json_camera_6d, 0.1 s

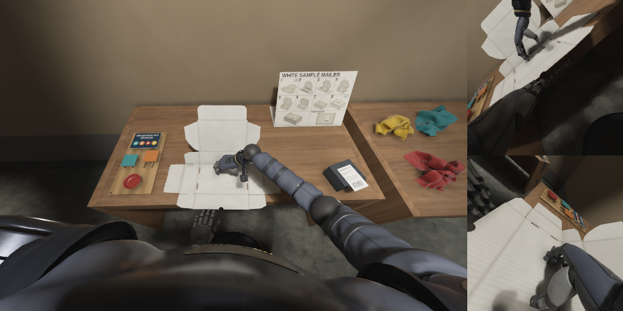R -33 91 780, 0 52 85, -99 -13 8, 74, tips 15 2 125, 21 91 125, 4 92 125, -12 91 121, -28 93 108. L -107 343 657, 0 51 86, -6 86 -51, 30, tips 56 -104 75, 27 -146 95, 5 -151 105, -18 -145 98, -39 -121 87. Base. Head 8 57. Camera 721, 0 -54 -84
{"right": {"position": [-0.033, 0.091, 0.780], "rotation": [-0.151, 0.844, -0.515, -0.989, -0.130, 0.077], "gripper": 0.074, "thumb": [0.015, 0.002, 0.125], "index": [0.021, 0.091, 0.125], "middle": [0.004, 0.092, 0.125], "ring": [-0.012, 0.091, 0.121], "little": [-0.028, 0.093, 0.108]}, "left": {"position": [-0.107, 0.343, 0.657], "rotation": [0.998, 0.049, -0.029, -0.057, 0.860, -0.507], "gripper": 0.030, "thumb": [0.056, -0.104, 0.075], "index": [0.027, -0.146, 0.095], "middle": [0.005, -0.151, 0.105], "ring": [-0.018, -0.145, 0.098], "little": [-0.039, -0.121, 0.087]}, "base": [0.000, 0.000, 0.000], "head": [0.141, 1.001]}

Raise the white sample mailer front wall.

{"right": {"position": [-0.022, 0.107, 0.795], "rotation": [-0.153, 0.833, -0.532, -0.988, -0.113, 0.106], "gripper": 0.059, "thumb": [0.018, 0.006, 0.125], "index": [0.021, 0.088, 0.126], "middle": [0.005, 0.080, 0.126], "ring": [-0.012, 0.092, 0.121], "little": [-0.028, 0.093, 0.108]}, "left": {"position": [-0.105, 0.334, 0.673], "rotation": [0.998, 0.045, -0.033, -0.053, 0.950, -0.308], "gripper": 0.031, "thumb": [0.056, -0.104, 0.075], "index": [0.028, -0.146, 0.094], "middle": [0.004, -0.155, 0.100], "ring": [-0.018, -0.145, 0.098], "little": [-0.040, -0.123, 0.084]}, "base": [0.000, 0.000, 0.000], "head": [0.141, 1.000]}
